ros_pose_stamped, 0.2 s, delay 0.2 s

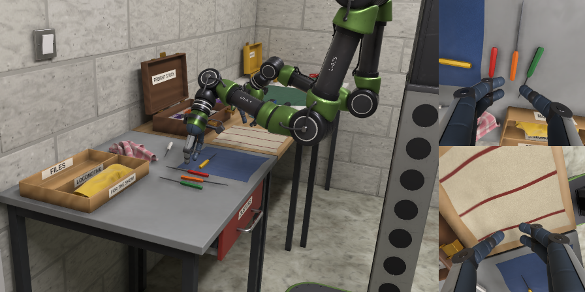R 477 -247 888, 5 -1 -100, -95 30 -6, 24, tips 0 -21 146, 12 20 147, -12 20 147. L 521 206 878, 17 2 -98, -11 99 0, 24, tips 0 21 145, 12 -20 147, -12 -20 147. Base. Camera -34 1423 1381, 33 -88 -33, -93 -37 5
right_pose: {position: {x: 0.4769, y: -0.2471, z: 0.8882}, orientation: {x: -0.590, y: 0.807, z: -0.021, w: 0.019}}
right_gripper: {position: 0.0243}
right_thumb: {thumb_x: 0.0000, thumb_y: -0.0214, thumb_z: 0.1461}
right_index: {index_x: 0.0115, index_y: 0.0200, index_z: 0.1471}
right_middle: {middle_x: -0.0115, middle_y: 0.0202, middle_z: 0.1468}
left_pose: {position: {x: 0.5214, y: 0.2059, z: 0.8778}, orientation: {x: -0.053, y: 0.995, z: 0.005, w: 0.087}}
left_gripper: {position: 0.0239}
left_thumb: {thumb_x: 0.0000, thumb_y: 0.0210, thumb_z: 0.1455}
left_index: {index_x: 0.0115, index_y: -0.0203, index_z: 0.1469}
left_middle: {middle_x: -0.0115, middle_y: -0.0196, middle_z: 0.1469}
base: {forward: 0.0000, left: 0.0000, turn_left: 0.000}

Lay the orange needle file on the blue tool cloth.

right_pose: {position: {x: 0.5049, y: -0.2185, z: 0.8916}, orientation: {x: -0.609, y: 0.793, z: -0.025, w: 0.019}}
right_gripper: {position: 0.0242}
right_thumb: {thumb_x: 0.0000, thumb_y: -0.0214, thumb_z: 0.1460}
right_index: {index_x: 0.0115, index_y: 0.0201, index_z: 0.1471}
right_middle: {middle_x: -0.0115, middle_y: 0.0203, middle_z: 0.1467}
left_pose: {position: {x: 0.5225, y: 0.2078, z: 0.8658}, orientation: {x: -0.049, y: 0.997, z: 0.002, w: 0.058}}
left_gripper: {position: 0.0236}
left_thumb: {thumb_x: 0.0000, thumb_y: 0.0209, thumb_z: 0.1455}
left_index: {index_x: 0.0115, index_y: -0.0193, index_z: 0.1469}
left_middle: {middle_x: -0.0115, middle_y: -0.0193, middle_z: 0.1471}
base: {forward: 0.0001, left: 0.0002, turn_left: 0.000}
